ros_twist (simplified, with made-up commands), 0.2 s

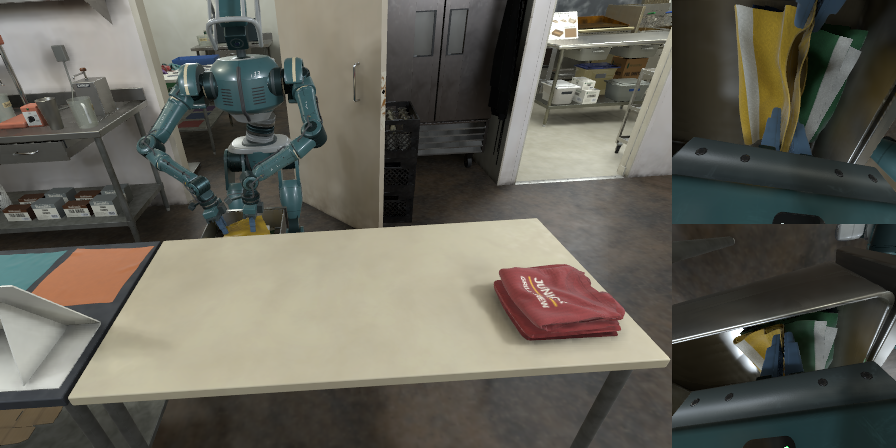R 430 -96 718, 1 27 -96, -100 0 -1, 4. L 430 18 723, 0 -9 -100, -100 0 0, 10. Base. Camera 1708 356 1524, -85 0 -53, 2 100 -5

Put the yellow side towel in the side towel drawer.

right_twist: {linear: {x: -0.014, y: 0.005, z: -0.012}, angular: {x: 0.03, y: 0.00, z: 0.00}}
right_gripper: {position: 0.000}
left_twist: {linear: {x: -0.023, y: 0.000, z: -0.012}, angular: {x: 0.02, y: 0.00, z: -0.01}}
left_gripper: {position: 0.019}
cmd_vel: {linear: {x: 0.000, y: 0.000}, angular: {z: 0.00}}
